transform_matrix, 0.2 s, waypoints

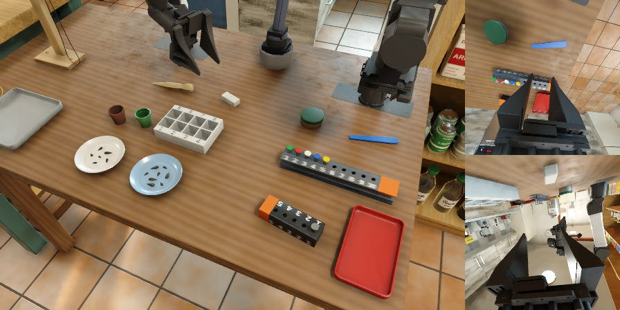R 241 -86 106, 27 93 -26, -96 27 -3, 64. L 235 322 156, 1 1 -100, -7 100 1, 35. Camera 841 335 598, -56 -34 -75, -48 88 -4
right matrix: -0.042 -0.963 0.266 0.241 -0.263 0.267 0.927 -0.086 -0.964 -0.031 -0.265 0.106; gripper: 0.064
left matrix: -0.998 -0.066 0.006 0.235 -0.066 0.998 0.014 0.322 -0.007 0.014 -1.000 0.156; gripper: 0.035

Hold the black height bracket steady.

right matrix: -0.029 -0.963 0.268 0.259 -0.297 0.264 0.918 -0.069 -0.954 -0.053 -0.294 0.131
left matrix: -0.973 -0.229 0.012 0.260 -0.229 0.973 -0.028 0.322 -0.005 -0.030 -1.000 0.156; gripper: 0.032
